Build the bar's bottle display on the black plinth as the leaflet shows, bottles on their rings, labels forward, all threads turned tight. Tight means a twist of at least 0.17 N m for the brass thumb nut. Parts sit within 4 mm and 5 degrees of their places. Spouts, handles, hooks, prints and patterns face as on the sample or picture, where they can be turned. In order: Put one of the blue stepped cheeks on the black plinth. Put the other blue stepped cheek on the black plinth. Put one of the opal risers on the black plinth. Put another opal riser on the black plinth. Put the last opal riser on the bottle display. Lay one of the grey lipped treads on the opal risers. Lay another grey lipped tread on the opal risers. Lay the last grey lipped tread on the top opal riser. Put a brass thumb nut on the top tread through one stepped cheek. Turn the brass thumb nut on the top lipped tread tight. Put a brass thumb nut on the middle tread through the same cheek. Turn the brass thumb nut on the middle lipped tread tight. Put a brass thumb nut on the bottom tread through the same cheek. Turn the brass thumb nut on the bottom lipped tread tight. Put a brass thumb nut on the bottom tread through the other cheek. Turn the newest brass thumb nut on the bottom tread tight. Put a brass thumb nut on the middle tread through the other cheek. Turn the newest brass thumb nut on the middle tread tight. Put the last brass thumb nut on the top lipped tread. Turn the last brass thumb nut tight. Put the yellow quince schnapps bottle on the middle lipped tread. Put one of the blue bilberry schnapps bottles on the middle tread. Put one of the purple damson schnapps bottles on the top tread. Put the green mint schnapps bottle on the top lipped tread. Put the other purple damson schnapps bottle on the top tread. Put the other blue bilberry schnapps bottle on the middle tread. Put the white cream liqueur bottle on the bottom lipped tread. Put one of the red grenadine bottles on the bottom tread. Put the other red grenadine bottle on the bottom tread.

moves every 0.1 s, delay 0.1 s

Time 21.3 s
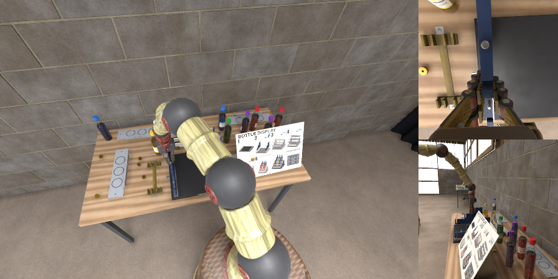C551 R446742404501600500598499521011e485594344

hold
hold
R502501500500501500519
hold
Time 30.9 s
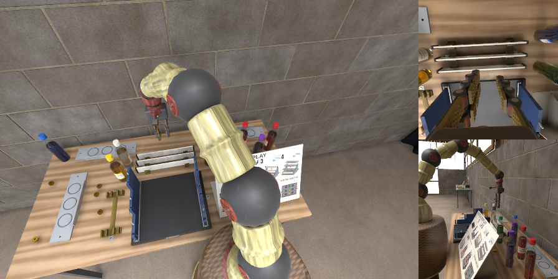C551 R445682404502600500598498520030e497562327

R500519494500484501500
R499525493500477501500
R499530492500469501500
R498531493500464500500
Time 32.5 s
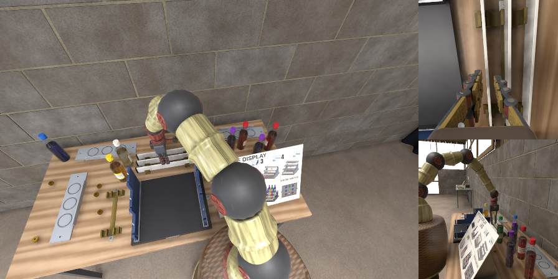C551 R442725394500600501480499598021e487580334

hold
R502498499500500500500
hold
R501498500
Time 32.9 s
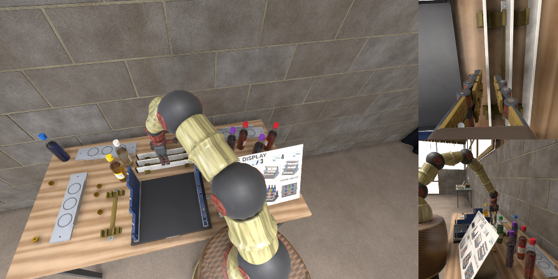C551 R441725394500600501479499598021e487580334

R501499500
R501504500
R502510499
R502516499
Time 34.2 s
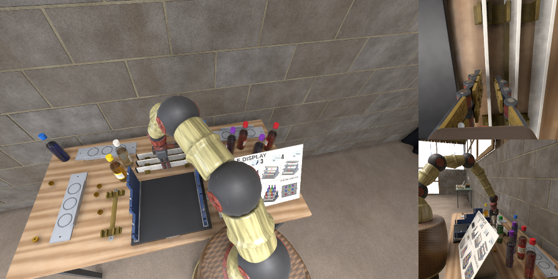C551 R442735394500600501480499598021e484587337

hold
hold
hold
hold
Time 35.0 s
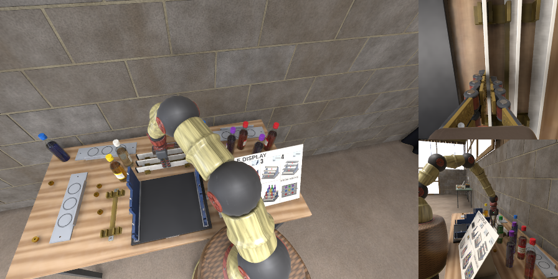C551 R442735394500600501479499598005e484587337

hold
hold
hold
R501492500
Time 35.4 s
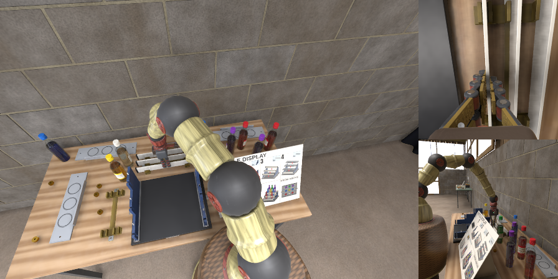C551 R442735394500600501479499598004e484587337

R501484500
R501470499
R502458498
R502445497
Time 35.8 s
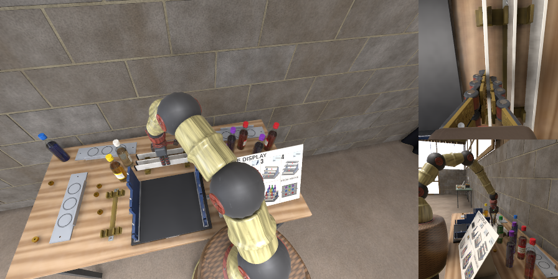C551 R442727394500600502479499598004e486582335

R502440494499500500500
R503438489
R504439485
R505442480
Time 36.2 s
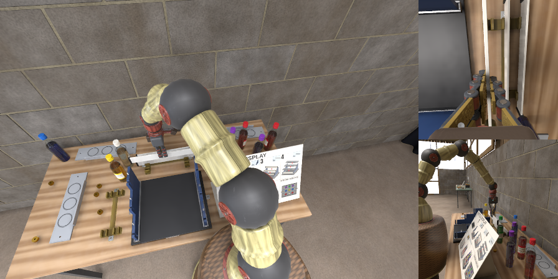C551 R443700390500600502479498598004e494564324

R506449474
R508459468
R509467464
R509477458
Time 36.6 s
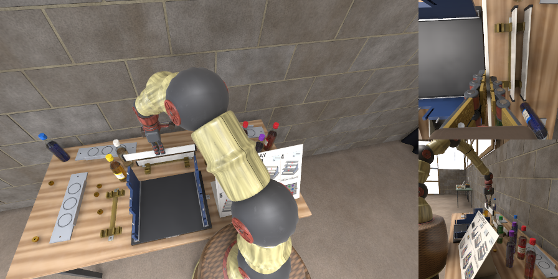C551 R445683380500600502479498598004e499554314

R510486453
R512496448
R513504445
R513511442
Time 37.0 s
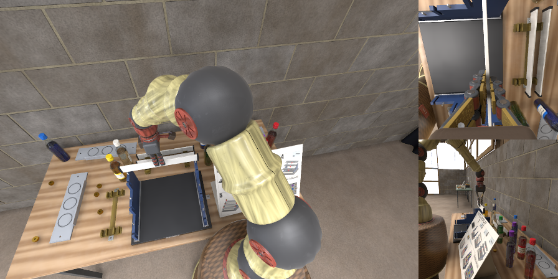C551 R449679360500600502480498598004e506545300

R513516441
R513520443
R513523444
R512527445
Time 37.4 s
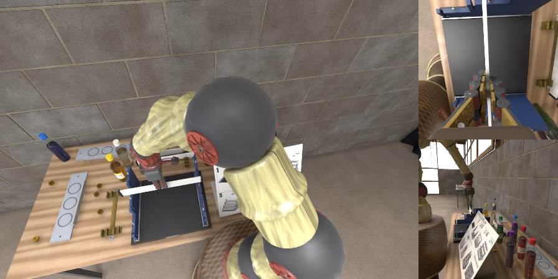C551 R454687336500600502480498598004e511542290

R512530448
R511535454
R509538461
R506537473
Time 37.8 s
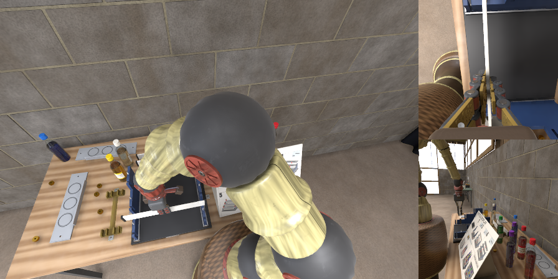C551 R458701316500600502479498598004e509544285

R504532484
R503523492
R503514497
R501505499
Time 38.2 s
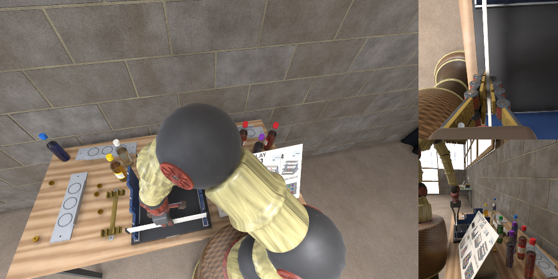C551 R460714309500600501479499598004e501550287

hold
hold
R501498500
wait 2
R502502500
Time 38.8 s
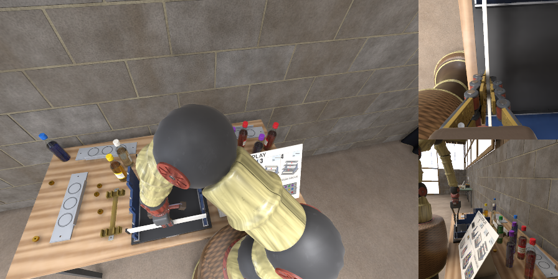C551 R459714309500600501479499598004e500551287

R502506500499499500500
R502509500
R501509501
R501512500
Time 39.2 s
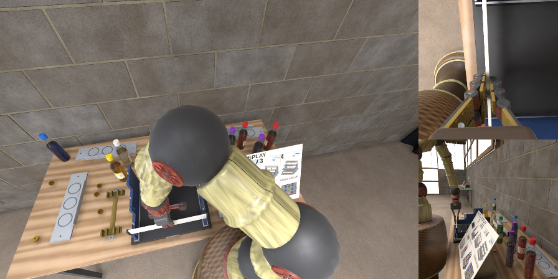C551 R460718310501600500479500598004e498552289

R501516499
R502518499
R501517500
R501513500
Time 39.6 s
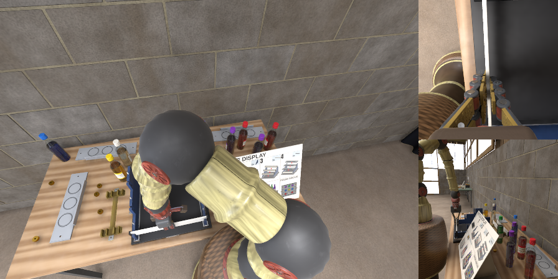C551 R460725310500600500479500598004e493557292

R502508499
R501502500
R501500500
hold
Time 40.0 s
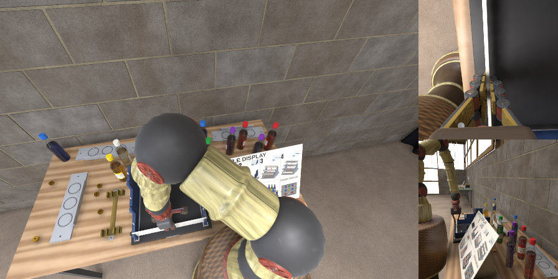C551 R460728310500600500479500598004e490560293

hold
R501500500500500500516
hold
hold
hold
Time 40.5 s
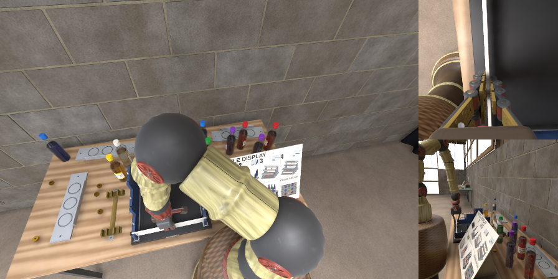C551 R460729310500600500479500598008e490560293

hold
hold
R501494499
R501489499
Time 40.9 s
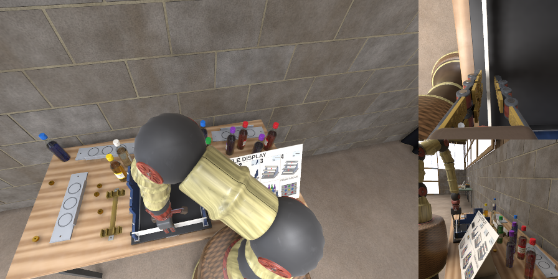C551 R460729309501600500479500598022e490560293

R501483501
R501478503
R499479512
R496485526
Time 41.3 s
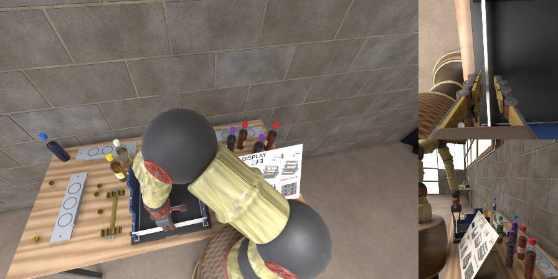C551 R460721311500600500479500598022e494556291

R492491542
R490496554
R488498560501500500500
R489501561
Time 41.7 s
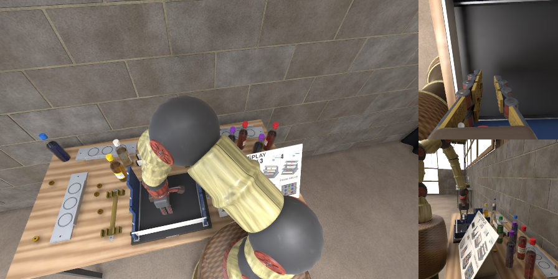C551 R455719329500600499479501598022e495556298

R489502561
R489503562
R489503562
R489504562502501501500
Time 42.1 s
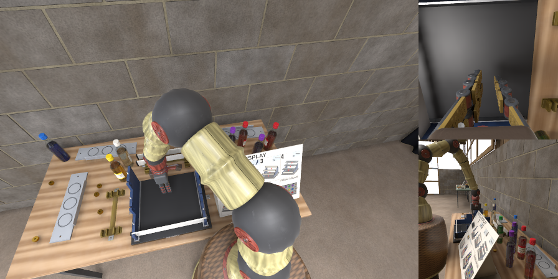C551 R450720355500600499479501598022e492563312

R488504562
R488504561
R489504560
R489504558
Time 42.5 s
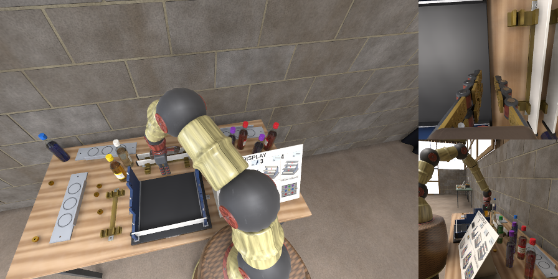C551 R445723381500600500480500598022e489572326

R490503552
R492502543
R495501531
R497500520
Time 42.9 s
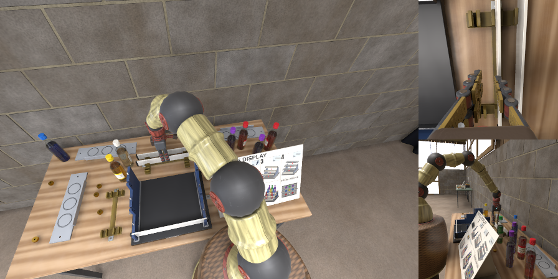C551 R441725401500600500480500598022e487583337

R498500510
hold
R501498500501500500500
hold
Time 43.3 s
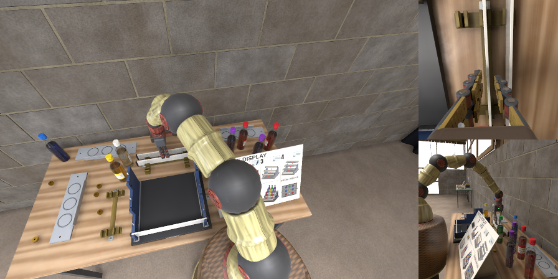C551 R440725405500600501480499598022e486586340

R501498499
R501502499
R500508499
R500514499
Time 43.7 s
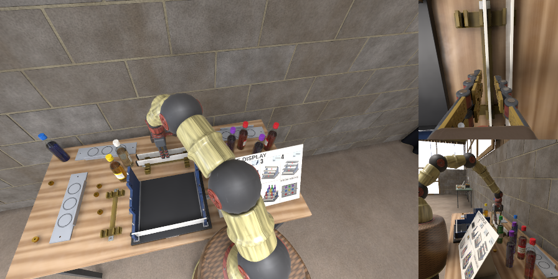C551 R439726405500600501480499598022e486586340

R501517499
R502517499
R502513499
R501507500
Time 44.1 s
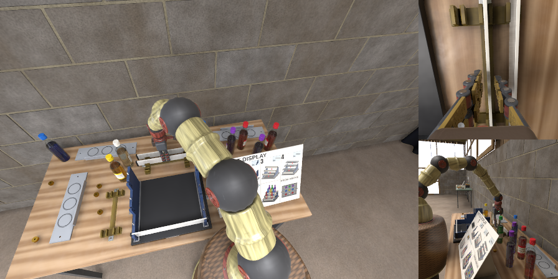C551 R440734405500600501480499598022e485591341

R501502500501500500500
R501499499
hold
R501498499500500500478
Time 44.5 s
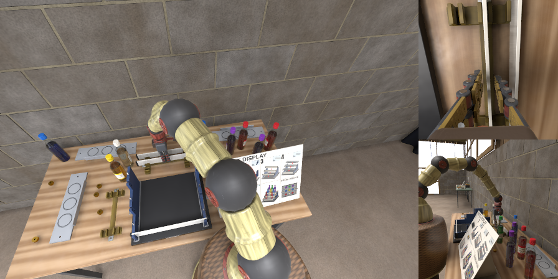C551 R439735405500600502480498598022e484592342

hold
hold
hold
hold
hold
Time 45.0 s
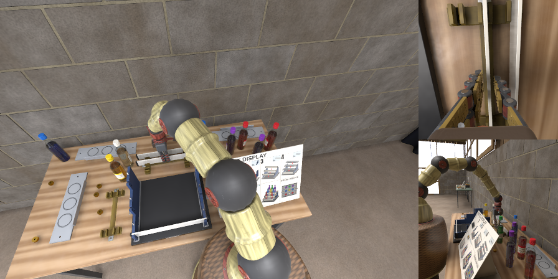C551 R439735405500600502480498598016e484592342

hold
hold
hold
hold
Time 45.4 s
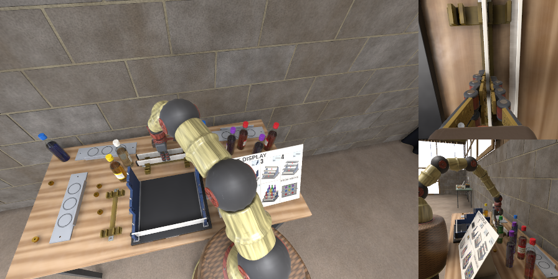C551 R439735405500600502480498598005e484592342

hold
hold
hold
hold
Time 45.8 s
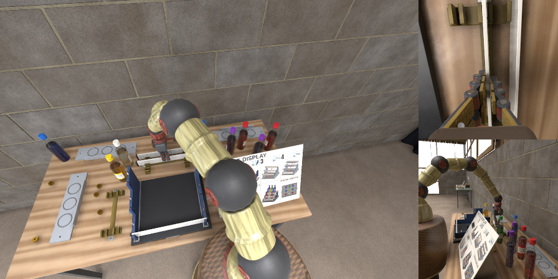C551 R439735405500600502480498598005e484592342

R502492500
R502483500
R501469499
R501456497
R502445493
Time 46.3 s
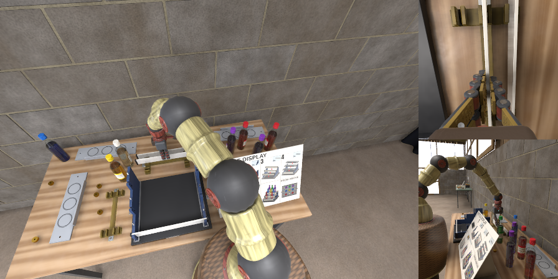C551 R440729405500600502480498598005e486588340

R503439490
R505438484
R506440477
R507446469
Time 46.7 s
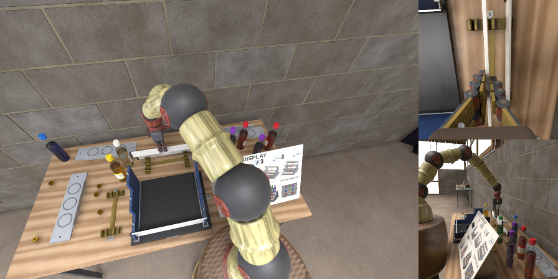C551 R441702400500600502480498598005e493568328

R509452462
R511460454
R512467448
R513476443
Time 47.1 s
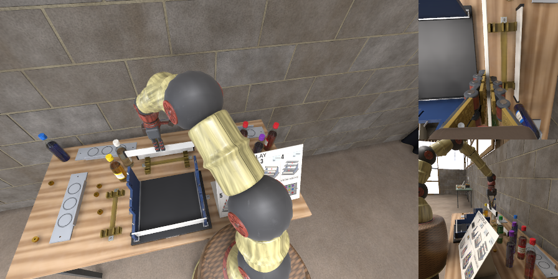C551 R443686386500600503480497598005e498556316

R513484440
R514492438
R514497438
R513505440
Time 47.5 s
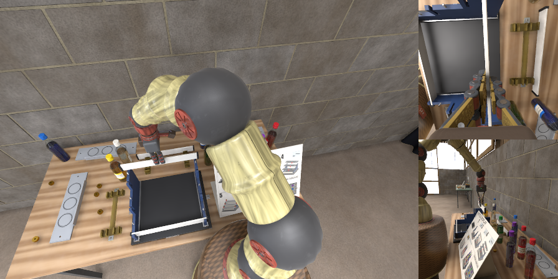C551 R448678362500600503480497598005e507545299

R512514444
R511525453
R509533464
R506536477
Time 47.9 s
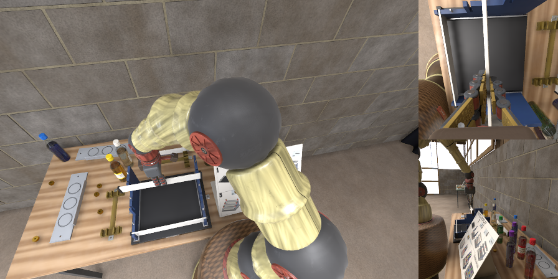C551 R453684340500600503480497598005e511543289

R503533487
R502523494
R502513497
R503505499
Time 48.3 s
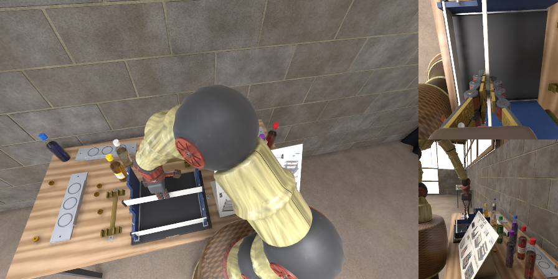C551 R455699333501600502480499598005e506547292

R502500499
hold
hold
hold
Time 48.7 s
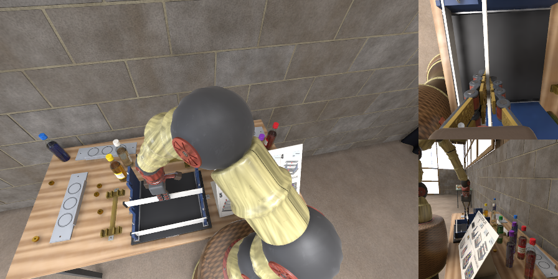C551 R455700332500600502480498598005e505547292

hold
R501502501499499500500
R501506502498499500500
R501509501
R502509500499500501500
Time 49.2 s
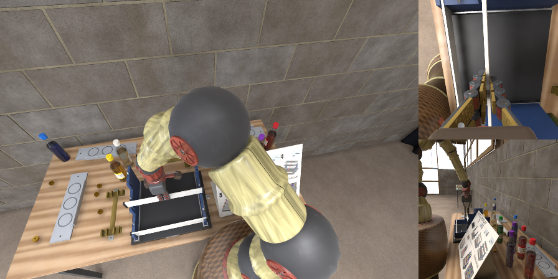C551 R454701333500600500479500598005e504548294

R501512499
R502516500
R501518500
R501517500
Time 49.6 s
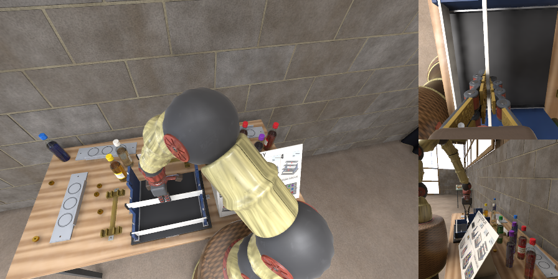C551 R454708333500600499479501598005e501551297

R501513500
R502508500
R501502500
hold
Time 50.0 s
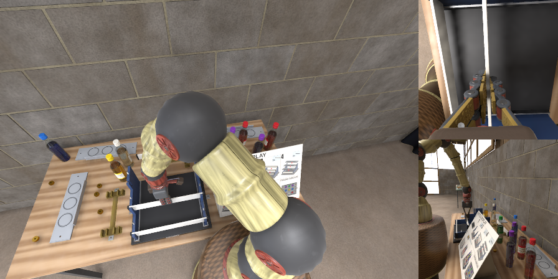C551 R455714333501600499479501598005e497555299

hold
R501500500500500501516
hold
hold
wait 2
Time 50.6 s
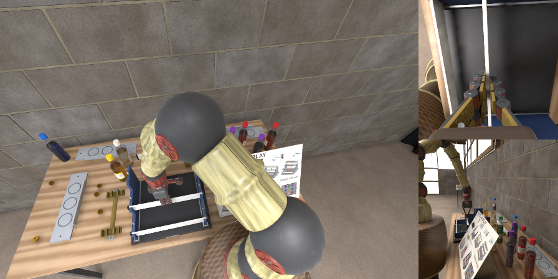C551 R454714333500600499479501598005e497555300

hold
hold
hold
R502495499
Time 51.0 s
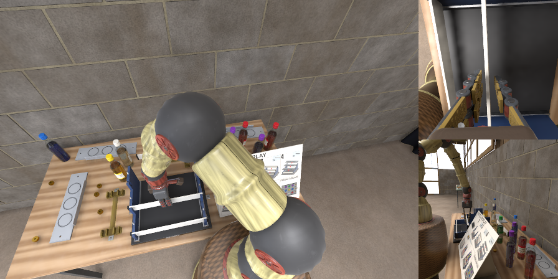C551 R455714333500600499479501598022e497555299

R501488499
R501480501
R500475504
R499477513500500499506
